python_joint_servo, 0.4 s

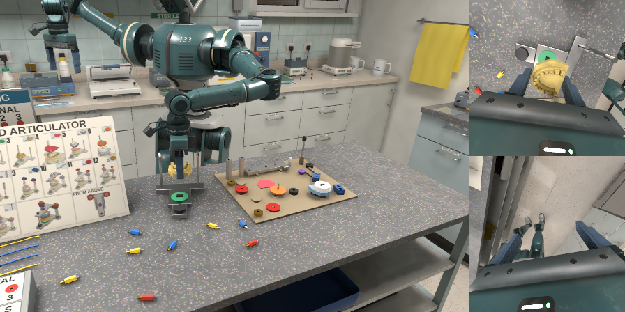R joints -23 123 37 114 -58 87 -140, 375 -301 341, 0 0 -100, 0 -100 0, 110. L joints 78 47 -85 88 -98 86 -16, 511 264 120, 0 0 -100, -84 -55 0, 60. Torso joints 501. Base. Camera 1288 764 600, -83 -35 -43, -40 92 3
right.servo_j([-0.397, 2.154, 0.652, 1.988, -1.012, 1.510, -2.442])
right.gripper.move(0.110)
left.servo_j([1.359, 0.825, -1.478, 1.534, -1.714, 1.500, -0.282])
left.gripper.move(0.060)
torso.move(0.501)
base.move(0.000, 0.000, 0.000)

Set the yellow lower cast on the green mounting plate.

right.servo_j([-0.398, 2.153, 0.651, 1.987, -1.012, 1.510, -2.443])
left.servo_j([1.280, 0.785, -1.508, 1.471, -1.769, 1.403, -0.332])
left.gripper.move(0.055)
